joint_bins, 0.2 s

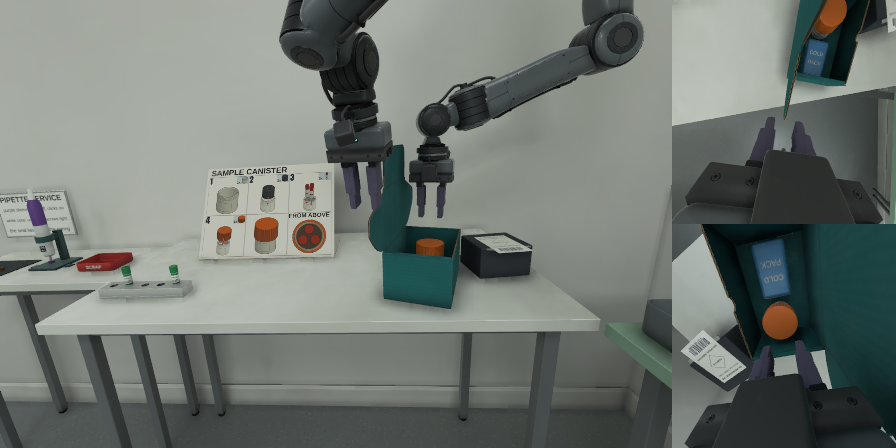R joints -9 5 -37 85 6 -74 -74, 283 -51 153, 0 1 -100, 96 27 1, 33. L joints -15 29 -11 105 -68 -52 12, 279 221 231, 6 -22 -97, -96 -27 0, 26. Torso joints 763. Base. Camera -29 652 330, 64 -73 -25, -76 -65 -6

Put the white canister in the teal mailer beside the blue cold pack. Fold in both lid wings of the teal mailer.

117 132 150 159 115 109 119 73 128 128 128 128 128 128 128 72 128 128 128 128
